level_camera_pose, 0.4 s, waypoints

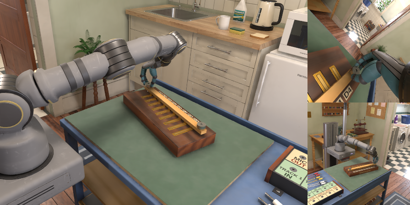R 1 449 946, 0 100 0, -72 0 69, 18, tips 12 24 104, 20 55 105, 5 54 104. Base. Camera 540, 2 49 87, 100 -5 0
R500612486500600500428500569018t500500500i500500500m500500500 B500500500

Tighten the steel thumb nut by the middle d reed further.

R500613486500600499511501599003t503521492i499491497m500491497
